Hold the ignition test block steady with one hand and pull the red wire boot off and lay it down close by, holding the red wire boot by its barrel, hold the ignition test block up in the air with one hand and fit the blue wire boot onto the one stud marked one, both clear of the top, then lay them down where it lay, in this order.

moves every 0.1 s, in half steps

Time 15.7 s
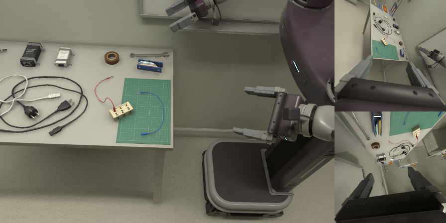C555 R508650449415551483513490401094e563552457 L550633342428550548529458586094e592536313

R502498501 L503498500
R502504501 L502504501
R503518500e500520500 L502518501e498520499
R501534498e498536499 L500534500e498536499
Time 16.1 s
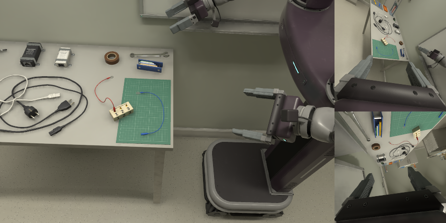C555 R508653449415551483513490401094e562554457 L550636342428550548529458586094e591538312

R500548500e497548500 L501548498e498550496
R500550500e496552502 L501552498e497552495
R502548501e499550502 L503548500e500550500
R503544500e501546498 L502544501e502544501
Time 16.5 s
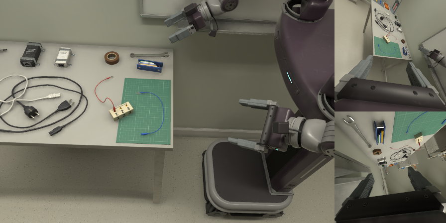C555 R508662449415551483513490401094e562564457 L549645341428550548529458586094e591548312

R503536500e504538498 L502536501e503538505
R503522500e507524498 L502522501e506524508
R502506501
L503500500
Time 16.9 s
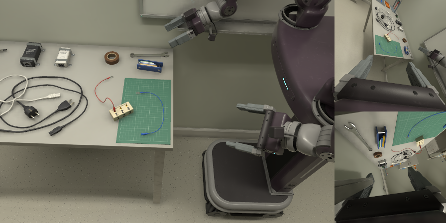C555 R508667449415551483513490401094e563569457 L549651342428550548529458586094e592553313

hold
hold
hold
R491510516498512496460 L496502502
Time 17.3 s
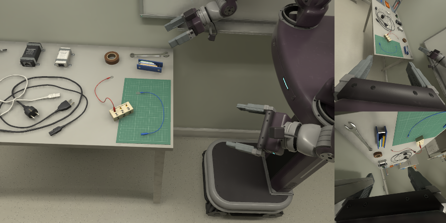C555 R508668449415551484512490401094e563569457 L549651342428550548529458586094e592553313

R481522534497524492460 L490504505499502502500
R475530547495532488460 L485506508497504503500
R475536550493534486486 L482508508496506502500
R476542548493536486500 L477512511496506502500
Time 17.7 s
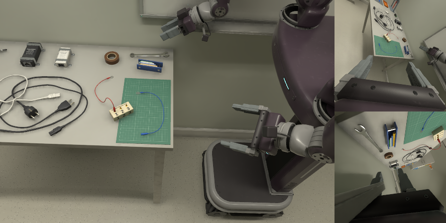C555 R502672457417556499493487401043e560571455 L547652343428549549531460586094e588555314

R479546548491538486500 L473514516496506502500
R498502506500500500500 L499498504500500500500
hold
L511492496
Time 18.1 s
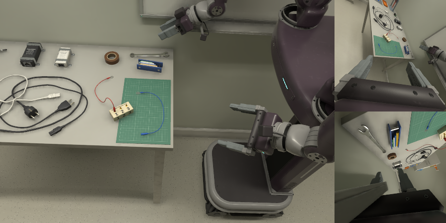C555 R501673459420559503488488401044e560570454 L545653343429550550533460586094e587555314

R503498500497500503500
hold
hold
R501494487
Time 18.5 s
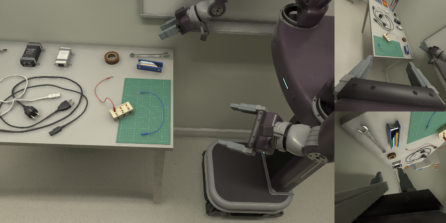C555 R501672459419559502488487402044e560570455 L545653343429550550533460586094e587555314

R501488472
R500482460
R500482452
R497482439
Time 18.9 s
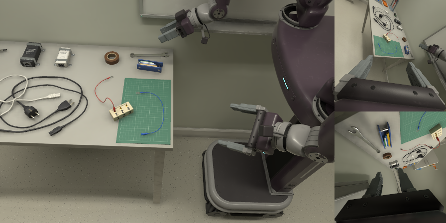C555 R501670452419559503488487402044e560567448 L545653343429550550532460586094e587555314

R494482431
R494484437
R497488452
R498492472
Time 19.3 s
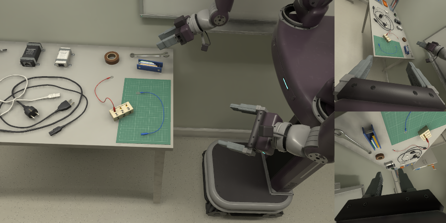C555 R500667438419559503488488402044e561565438 L545653343429550550533460586094e587555314

hold
hold
hold
R502498501
hold
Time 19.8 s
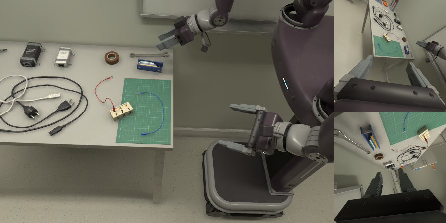C555 R500667438419559503488487402044e561565437 L545653343429550550533460586094e587555314

R503496500
hold
R503498503
hold
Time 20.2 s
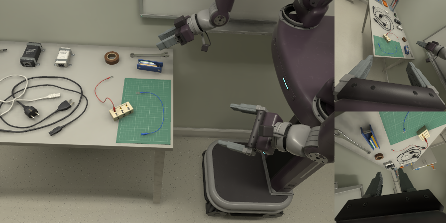C555 R500666438419559502488487402044e561564437 L545653343429550550533460586094e587555314

R502498501
R501498498
R489502485507490504500 L495502503497502500500
R474506469519478506500 L485508508497504500500
R457512449530464508500 L474514514496506502500
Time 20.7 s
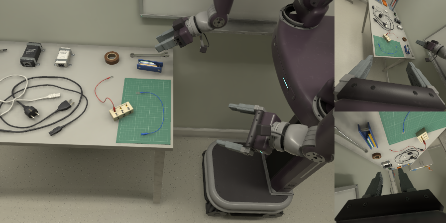C555 R497667435418557500495493400044e559566436 L544654344429550550534461586094e586556315

R445516436538456512500 L464518516496508505500
R440518426542450513500 L456520520493512505500
R441518424543448514500 L449524522493512505500
R443516429543448514500 L448526523493512505500
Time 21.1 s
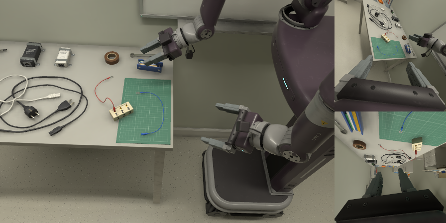C555 R486671422416552489524519405044e554574431 L536657348432550553540465585094e577560319

R449516434543448514500 L448526523493512505500
R460510446546448517500 L448524523492514506500
R472508456548448521500 L446524525492514506500
R481506470550450522500 L446526525492514506500
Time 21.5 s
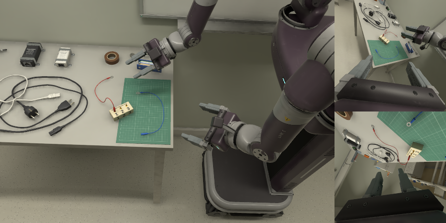C555 R475674409417549473553554435044e549581429 L523664353436551558551471581094e569566323

R487506478548450524500 L445526523492512506500
R492504482547450525500 L445526523492512506500
R493504483547450525500 L445526523492512503500
R492504485548452527500 L445526523492512503500
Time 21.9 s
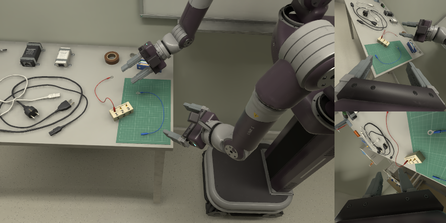C555 R472676404421547460557579480044e547585431 L511670359440552561559477577094e561573327

R492504485549452529500 L448524523492514506500
R495504485547452531500 L446524522492514506500
R495504485546452532500 L446526522492512506500
R495504485548454534500 L445526523492512506500
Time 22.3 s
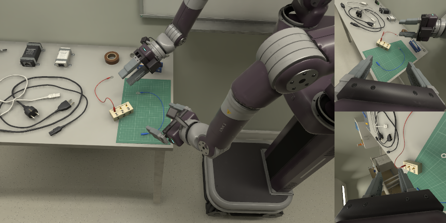C555 R470677401427546449537589527044e546589433 L499676364444553564567484572094e554580331

R492504485548454534500 L445526523492512506500
R492506485548454537500 L446526522492512506500
R493508486546454538500 L445526523493512505500
R495512488546454538500 L443526522492514503500
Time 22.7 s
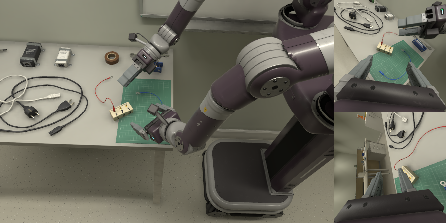C555 R468679397434547442499577563044e544593434 L487682369449554566574490566094e547588334

R493512486546454538500 L445526523490514505500
R493516486546454538500 L447526520492512506500
R493518486547454541500 L447524520492512506500
R493518486545454542500 L453520517493510505500
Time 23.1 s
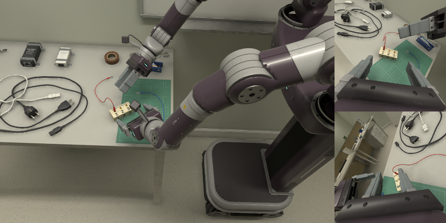C555 R466683394441550437457546578044e543598434 L476688374454557568581496558094e542598337

R493520486545454542500 L460518515493508505500
R492520488542456540500 L471514512496506505500
R494516489539460534500 L479508508497504503500
R498510493526474522500 L489502504
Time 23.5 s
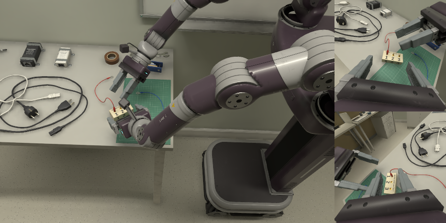C555 R464687392446554435428510568044e542604433 L469691377456558569584499554094e539604339

R501502498511490509500 L497498500499500502500
R503498500
hold
hold
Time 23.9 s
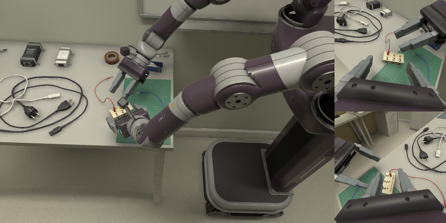C555 R464688391448555435422500563044e542604433 L468691377456558569584500554094e539605339

hold
hold
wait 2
L501508514
L497522527
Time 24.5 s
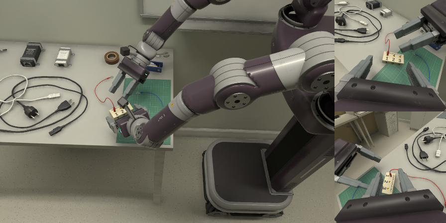C555 R464688391448555435422500563044e542604433 L468693379456558569584500554094e539605340

L495534539
L493538542
L494536537
L496530529
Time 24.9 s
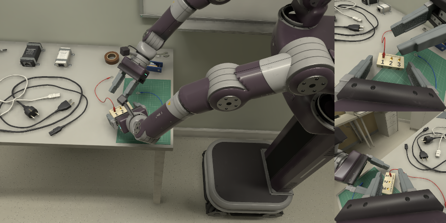C555 R464688391448555435422500563044e542604433 L466701386457558569584499554094e538614345

L497524519
L498522511
L498512506
hold
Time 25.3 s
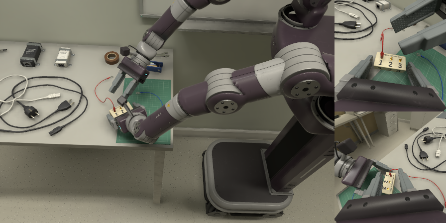C555 R464688391448555435422500563044e542604433 L465705389456558569584499554094e538620346

hold
L503496500500498500460
L503496500500498500460
L502498501500500500460
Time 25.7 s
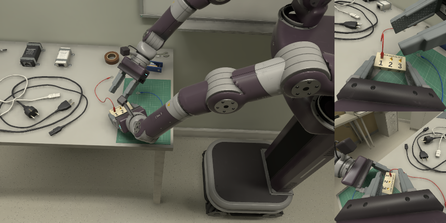C555 R464688391448555435422500563044e542604433 L465704389456558568584499555080e538620347

L502498501500500500490
L503498500500500500490
L503498500500500500490
hold
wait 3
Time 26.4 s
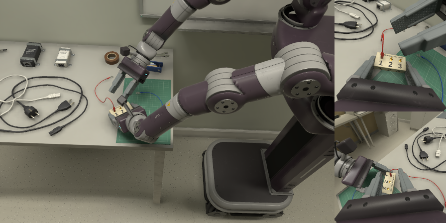C555 R464688391448555435422500563044e542604433 L465704389456558569584499554079e538620347

R498518493495500506477
R495538485489500509500
R494546479489502509500
R491538476491502508500
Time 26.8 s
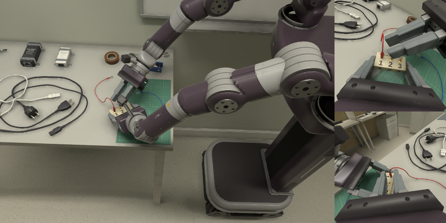C555 R463695388445549432423500563021e542614432 L465704389456558569584499554079e538620347

R489526477495502506500
R486514480
R492504488499500502500
R498500496
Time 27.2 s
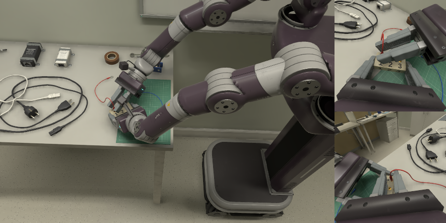C555 R460698385444546431423500563021e542622430 L465704389456558569584499554079e538620347

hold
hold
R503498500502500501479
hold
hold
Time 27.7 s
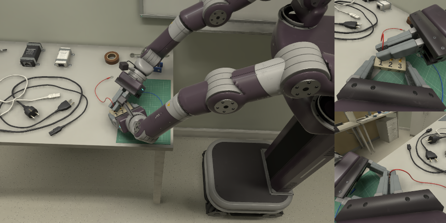C555 R460698385444546432423499563007e542622430 L465704389456558569584499554079e538620347

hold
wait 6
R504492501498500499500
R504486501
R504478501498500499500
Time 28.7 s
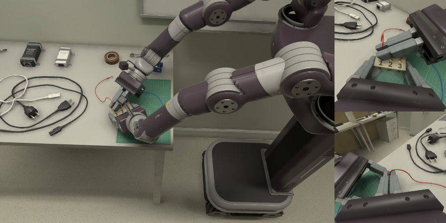C555 R460698385444547432423500564006e542622430 L465704389456557569584500554079e538620346

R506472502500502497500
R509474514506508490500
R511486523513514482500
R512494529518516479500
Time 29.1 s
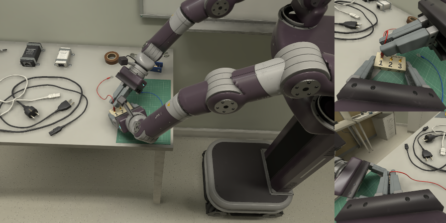C555 R461694387443553437426502568001e542612430 L465704389456558569584499554079e538620347

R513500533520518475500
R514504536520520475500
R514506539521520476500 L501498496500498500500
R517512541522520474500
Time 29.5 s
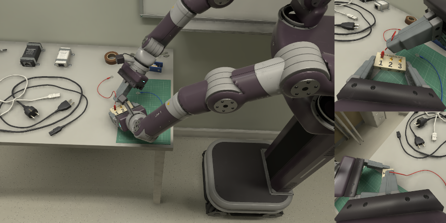C555 R463695393447570452436505577000e541603428 L466704390457558569585500552079e538620347

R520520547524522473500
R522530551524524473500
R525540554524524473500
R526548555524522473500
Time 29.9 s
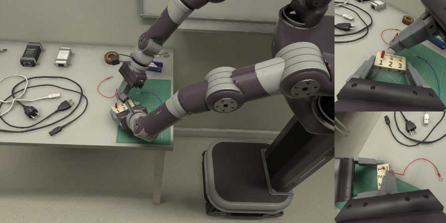C555 R465698398455583468447504585000e537598425 L467704392459557571587500550080e538621348

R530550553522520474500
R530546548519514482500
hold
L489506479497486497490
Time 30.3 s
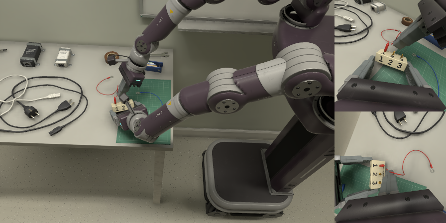C555 R465701403458588478455501589000e535599424 L467703391459557571587500550084e538621347

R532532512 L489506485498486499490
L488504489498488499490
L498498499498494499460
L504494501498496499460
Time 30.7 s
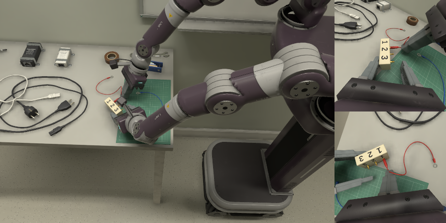C555 R468706405462590480455501589000e535599424 L465705388456558569584500554044e538620346

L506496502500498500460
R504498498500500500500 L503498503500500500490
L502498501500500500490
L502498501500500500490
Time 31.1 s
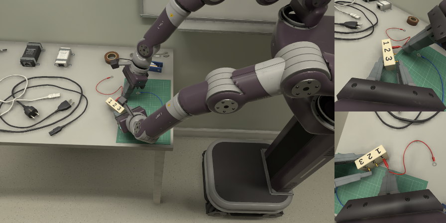C555 R469705405462591481456500590000e535599424 L465705388455558568584500555038e538620347

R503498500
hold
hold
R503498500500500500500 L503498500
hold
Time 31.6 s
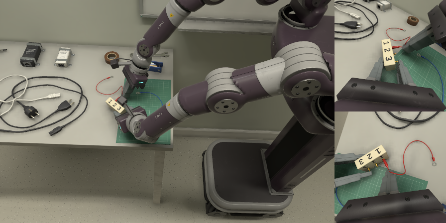C555 R469705405462591481456500590000e535599424 L465705388455558568584500555038e538620347

hold
hold
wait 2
R504498501500500500522 L502496501500500500528
hold
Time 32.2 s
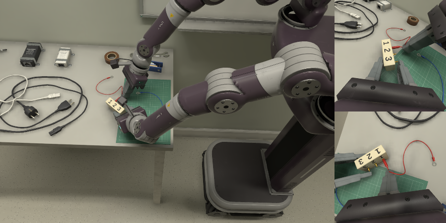C555 R469705405462591481456500590002e535599424 L465704388456558568584500555056e538620347

hold
R502498501
hold
R509482505 L508492494
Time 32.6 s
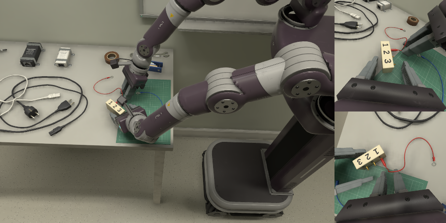C555 R469705405462591481456500590022e535599424 L465704388456558568584500555066e538620347

R519460509 L515484483
R524432518502502504500 L520476475
R525414530506504508500 L524470470500500500528
R506420542511508515500 L526464467
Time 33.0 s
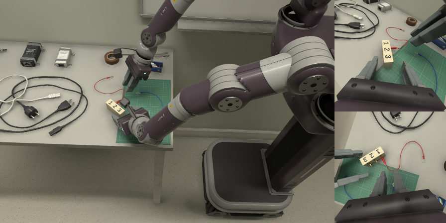C555 R471696408460590483457498590022e538585425 L468701385455558568584500555066e539613344

R481442552516512522500 L525458466
R465460557522514527500 L519456458500498500500
R460466558522514530500 L509456447500494500500
R457466558522516530500 L496462435500490500500
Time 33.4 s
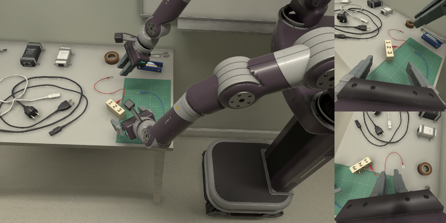C555 R465683419444583499467479592022e540579426 L472692375453558567582500557094e541603338

R460468558520520528500 L481474428501486498500
R474484557511534521500 L474482424501484498500
R492502554495548512500 L469484423500482500500
R510522549483558504500 L471486430499482502500
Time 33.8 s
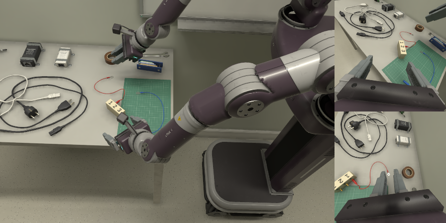C555 R459680430435574518492470595022e539581426 L467688359446558562575500566094e541600331

R523530544474562499500 L476488439499484502500
R531532535471562496500 L481488452500488500500
R533532529470562495500 L488490465500490500500
R535528518468560494500 L493494481
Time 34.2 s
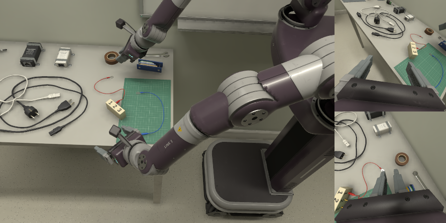C555 R463686437445579529529486595022e538585427 L462686349441557557570500572094e541600326

R537524506467558492500
R538518493465554491500
R540516485463552491500
R540514479463552491500
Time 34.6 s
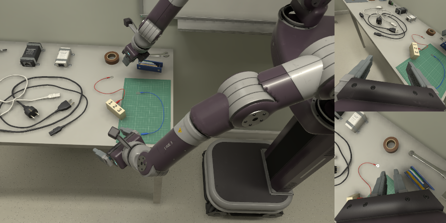C555 R471691437464589526568506573022e537586428 L462686347440557556568500573094e541600326

R538512475461552493500
R532510467460550491500 L503498500
R526506461458546493500
R518502455458544493500
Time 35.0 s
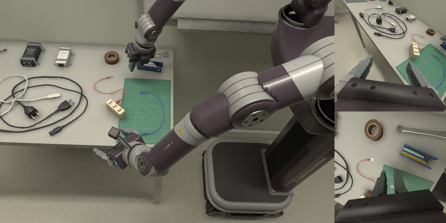C555 R478694430476596511590518540022e537585429 L462686347440557556568500573094e541601326

R512500450459542496500
R508498446456540496500
R506498444456540496540
R504496445457540497540
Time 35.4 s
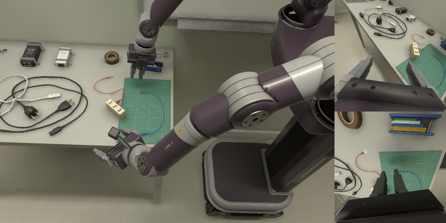C555 R479694420479597492597522510022e537584430 L462686347440557556568500573094e541601326

R499496446457538497540
R491494452457536500536
R483494459456536501500
R476494463456534504500
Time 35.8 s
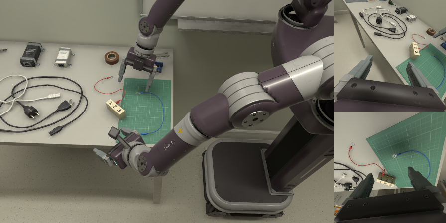C555 R478693409474592470595519477094e537586431 L462686347440557556568500573094e541600326

R474494463458534506500
R474492463458534506500
R472492465458534506500
R472492468461532505500
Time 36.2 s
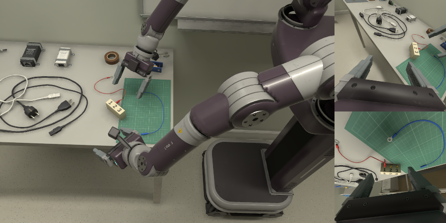C555 R472692401462579453585510449094e536591433 L462686347440557556568500573094e541600326

R474492472463528505500
R483494480475520504500
hold
R501496498496502502500
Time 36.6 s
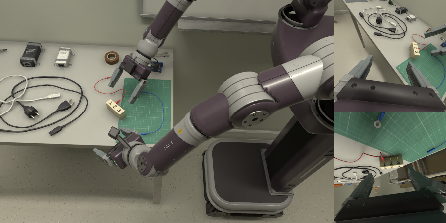C555 R466692396450567445574500433094e536595432 L462686347440557556568500573094e541600326

hold
hold
hold
R499514492
